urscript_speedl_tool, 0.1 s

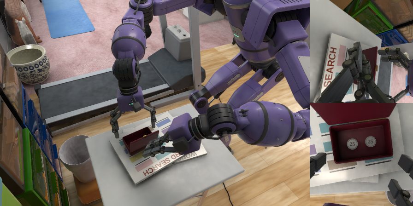R -69 671 528, 10 95 -28, -98 5 -17, 128. L -10 597 398, -76 64 7, -57 -72 39, 0. Camera 1438, 1 70 71, 100 -1 0

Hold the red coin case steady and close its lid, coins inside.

speedl(in_tool([-0.001, 0.003, 0.021, 0.00, 0.00, 0.00]), a=5) # right
rq_move(0) # right
speedl(in_tool([-0.013, 0.007, 0.011, 0.00, 0.00, 0.00]), a=5) # left
rq_move(255) # left
